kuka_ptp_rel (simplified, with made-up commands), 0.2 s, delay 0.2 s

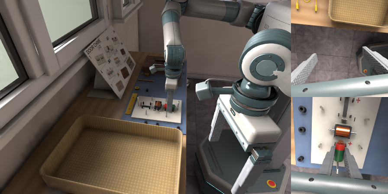R joints 101 6 -113 96 -81 68 101, 550 61 790, 0 -1 -100, -25 -97 1, 25. L joints 105 74 -88 107 99 -104 35, 504 486 973, 0 0 -100, 0 -100 0, 128. Torso joints 592. Base. Camera 704 732 1351, -5 -80 -60, -100 6 0

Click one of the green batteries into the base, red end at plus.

R: PTP_REL {A1 0.04, A2 -0.06, A3 0.03, A4 -0.05, A5 0.06, A6 0.04, A7 -0.01}
R: GRIP(0.0)
L: PTP_REL {A1 -0.03, A2 0.05, A3 -0.01, A4 0.03, A5 -0.02, A6 0.04, A7 -0.02}
